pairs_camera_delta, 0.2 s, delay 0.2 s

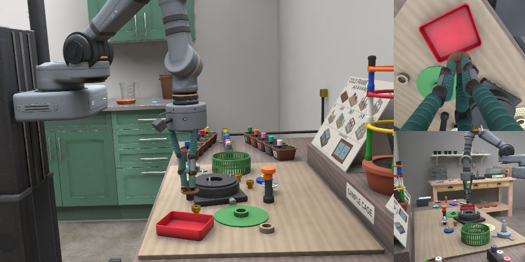R -19 128 1042, 4 98 18, -100 3 5, 12. Base. Camera 439, -4 -98 -18

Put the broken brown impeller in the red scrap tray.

position x=-13 y=+31 z=-35 rotation rx=-0.4 ry=+0.1 rz=-0.1 grip=-4 | base forward=+0 left=+0 turn_left=+0.0
